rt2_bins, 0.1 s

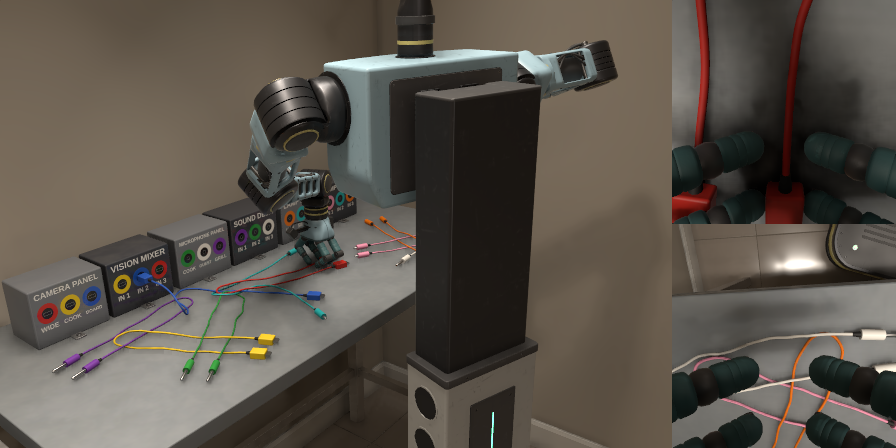R 332 -368 140, 0 0 -100, -26 97 0, 24, tips 19 -20 109, 19 20 109, -19 20 109, -19 -20 109. L 479 -34 -7, -1 0 -100, 99 16 -1, 19, tips 19 18 109, 19 -18 109, -19 -18 109, -19 18 109. Base. Camera -845 714 641, 81 -49 -33, -53 -85 -4

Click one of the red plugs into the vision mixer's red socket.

0 128 128 128 128 128 128 200 128 128 128 128 128 128 128 128 128 128 128 128 128 128 128 128 128 128 231 128 127 128 128 129 128 128 128 128 128 129 128 128 128 128
